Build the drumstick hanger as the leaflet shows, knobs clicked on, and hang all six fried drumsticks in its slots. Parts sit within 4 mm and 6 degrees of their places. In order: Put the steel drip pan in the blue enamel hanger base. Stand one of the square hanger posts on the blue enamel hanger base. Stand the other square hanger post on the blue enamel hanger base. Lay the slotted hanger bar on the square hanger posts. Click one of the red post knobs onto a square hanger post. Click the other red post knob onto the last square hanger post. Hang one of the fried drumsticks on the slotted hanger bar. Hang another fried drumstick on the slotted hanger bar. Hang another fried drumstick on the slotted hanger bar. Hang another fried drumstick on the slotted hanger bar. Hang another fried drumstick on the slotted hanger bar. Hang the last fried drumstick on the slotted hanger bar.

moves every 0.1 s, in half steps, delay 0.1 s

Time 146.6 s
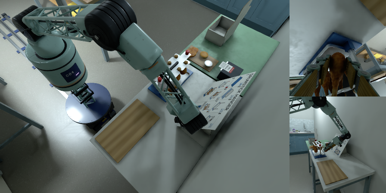C562 R539712371484565574407465511042e477581357

R526502509502468479500
R526502509502470479500
R525502514503470480500
R523504516503468480500
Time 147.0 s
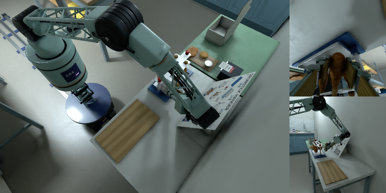C562 R545712373477567571403480487042e482586362

R518504520503468482500
R514504521504472484500
R512504521502476487500
R509506523501480489500
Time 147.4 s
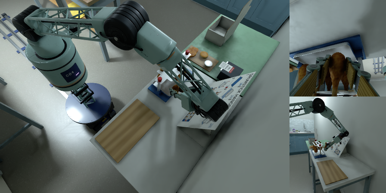C562 R549713376470569566407493464042e487591367

R505506524500486494500
R502504522501492496500
R502502514
hold
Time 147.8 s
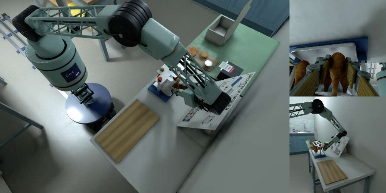C562 R550714381466570563411499454042e489591372

hold
hold
R491500507
R483502513
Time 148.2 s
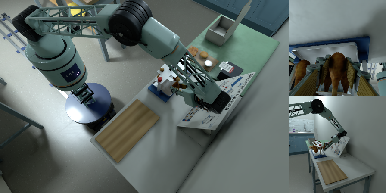C562 R550714382467570563411499454042e489591372

R480500518
R480500518
R478500519
R480502518
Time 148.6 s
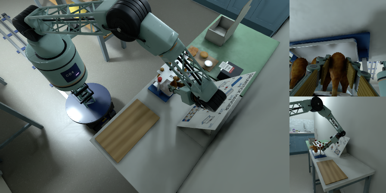C562 R546715385467570563411500454042e488586373

R484504515
R489508512
R495508504
R499504498
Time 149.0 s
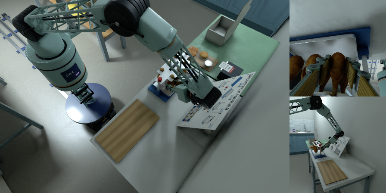C562 R542716389467570563411500454042e487583375

R501502498
hold
hold
R500502500499500498514
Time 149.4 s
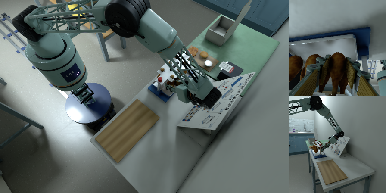C562 R543716388466570563411499454042e488584375

hold
hold
hold
hold
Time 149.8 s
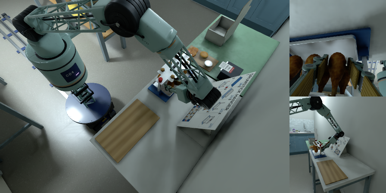C562 R542716388467570563411500454056e487583375

hold
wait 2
R505492490
R510484478
R515472465
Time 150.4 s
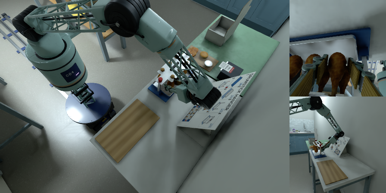C562 R543716388467570563411500454056e487583375

R516462456
R516448446
R509436439
R490428445
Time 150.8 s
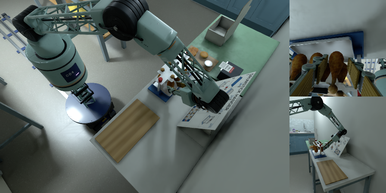C562 R546708379467570563411500454056e486584371

R473426458501500502540
R468428474501500502540
R475432484501498502540
R483440492501498502532
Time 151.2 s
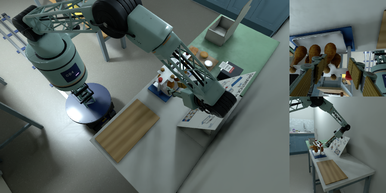C562 R543692369468571563411500454068e480576367

R491450496
R493464498
R498476499
R500488500
